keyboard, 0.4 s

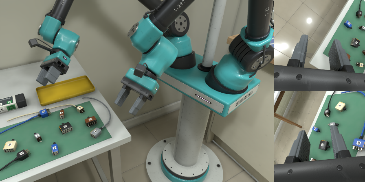R -318 413 656, -24 38 -90, -80 44 40, 42. L -29 406 499, -53 64 -55, -80 -17 58, 43. Camera 582, 0 58 82, 100 0 0

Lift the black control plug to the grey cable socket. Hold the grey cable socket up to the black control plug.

R> a15 f15 s79 i7 e1 j5 L> a57 f25 w36 i7 e1 l8
